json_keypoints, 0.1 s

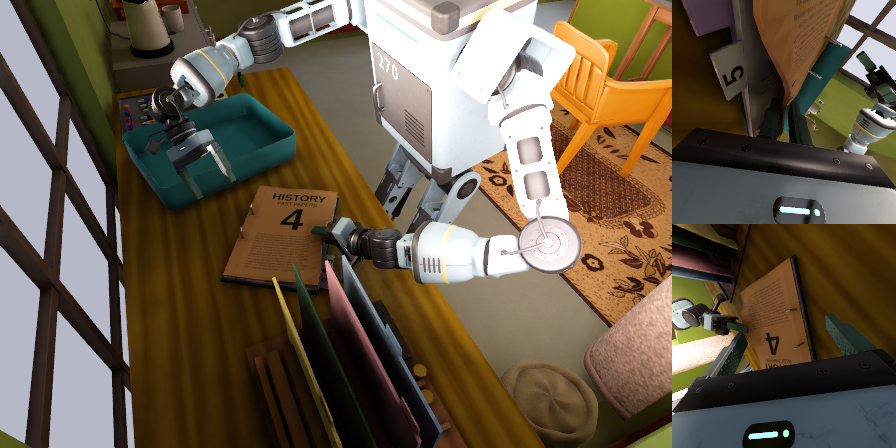R 586 -9 153, -21 64 -74, 65 -48 -59, 110. L 384 156 55, 39 -82 -42, 40 -27 88, 14. Base. Camera 664 774 813, -32 -61 -73, -90 44 2
{"right": {"points": [610.3, -86.4, 241.7, 543.6, 21.6, 191.6, 627.8, -40.4, 114.4]}, "left": {"points": [338.0, 254.6, 105.7, 391.0, 151.7, 69.7, 377.5, 160.9, 39.7]}, "base": [0.0, 0.0, 0.000]}

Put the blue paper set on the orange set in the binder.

{"right": {"points": [610.4, -86.4, 241.7, 543.7, 21.6, 191.6, 627.9, -40.3, 114.4]}, "left": {"points": [338.6, 254.9, 105.7, 392.7, 151.1, 72.5, 376.8, 161.8, 37.3]}}
